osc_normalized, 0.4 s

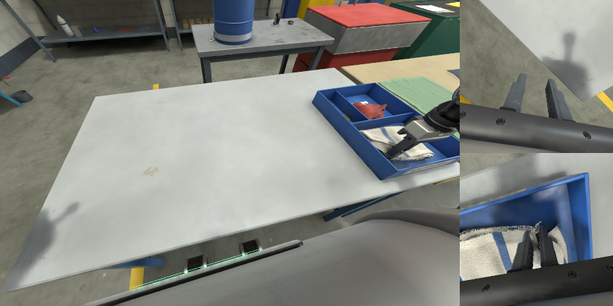R 267 -611 52, 0 5 -100, 7 100 5, 11. L 351 454 149, 18 17 -97, -86 -45 -24, 31. Base. Head -14 54. Camera 111 -18 452, 57 -14 -81, -24 -97 0

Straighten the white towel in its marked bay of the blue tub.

[0.026, 0.025, -0.014, 0.030, 0.000, -0.013, 0.90, 0.000, 0.000, 0.000, 0.000, 0.000, 0.000, 0.44, 0.000, 0.000, 0.000, 0.000, 0.000]
